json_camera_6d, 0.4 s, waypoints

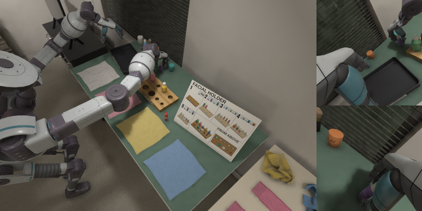R 20 -309 1484, 0 61 79, 72 -55 42, 47, tips 21 24 153, 30 91 155, 6 92 154. L -338 -491 1396, 1 60 80, -91 34 -25, 119, tips 22 14 152, 30 -130 154, 6 -130 154. Base. Camera 1054, -1 -60 -80
{"right": {"position": [0.020, -0.309, 1.484], "rotation": [-0.694, -0.569, 0.440, 0.720, -0.554, 0.419], "gripper": 0.047, "thumb": [0.021, 0.024, 0.153], "index": [0.030, 0.091, 0.155], "middle": [0.006, 0.092, 0.154]}, "left": {"position": [-0.338, -0.491, 1.396], "rotation": [0.419, 0.721, -0.552, -0.908, 0.338, -0.247], "gripper": 0.119, "thumb": [0.022, 0.014, 0.152], "index": [0.030, -0.130, 0.154], "middle": [0.006, -0.130, 0.154]}, "base": [0.000, 0.000, 0.000]}

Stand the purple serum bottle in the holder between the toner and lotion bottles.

{"right": {"position": [0.020, -0.309, 1.484], "rotation": [-0.694, -0.569, 0.440, 0.720, -0.554, 0.419], "gripper": 0.036, "thumb": [0.021, 0.029, 0.153], "index": [0.030, 0.083, 0.155], "middle": [0.006, 0.086, 0.154]}, "left": {"position": [-0.338, -0.491, 1.396], "rotation": [0.419, 0.721, -0.552, -0.908, 0.338, -0.247], "gripper": 0.119, "thumb": [0.022, 0.014, 0.152], "index": [0.030, -0.130, 0.154], "middle": [0.006, -0.130, 0.154]}, "base": [0.000, 0.000, 0.000]}
